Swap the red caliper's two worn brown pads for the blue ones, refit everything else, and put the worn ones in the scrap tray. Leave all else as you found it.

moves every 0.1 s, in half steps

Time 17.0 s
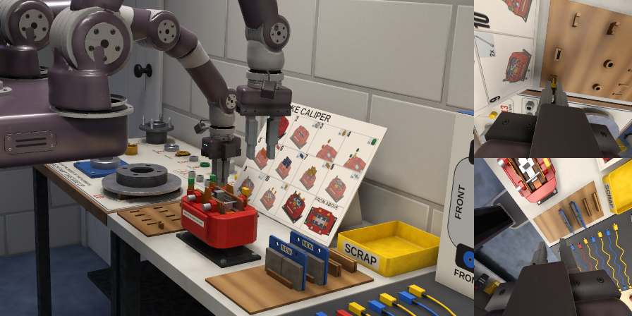C514 R513578555499600500598501522027e483462536 L494630675500600499416499446009e454526642

hold
hold
L497496497
L497494497
L498492499
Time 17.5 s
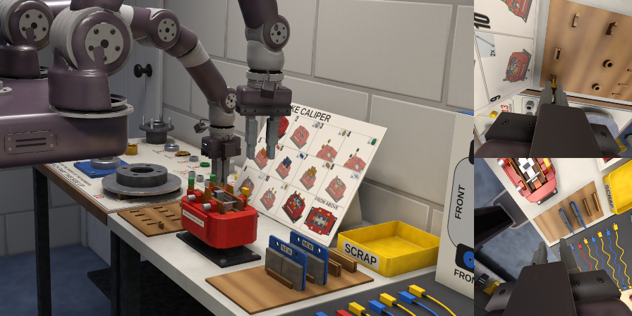C514 R513578555499600500598501522027e483462536 L494630675500600500416500446009e454525642

hold
L498498499
L498502499
L498504499
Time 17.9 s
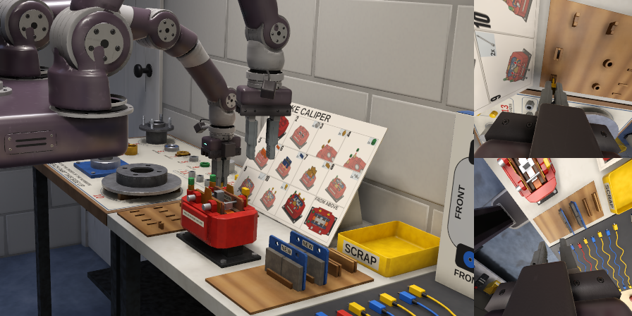C514 R513578555499600500598501522027e483462536 L494630675500600499416499446009e454526642

L498506499
L499508497
L499510497
L498510499
